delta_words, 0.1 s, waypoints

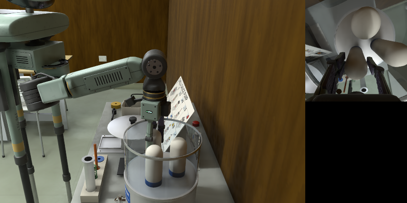R 9 431 694, 0 100 -1, -31 -1 -95, 57. Base. Camera 670, 1 39 92, 100 -2 0

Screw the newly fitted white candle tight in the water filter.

R away 1 tipaway 0 close 19 B500500500
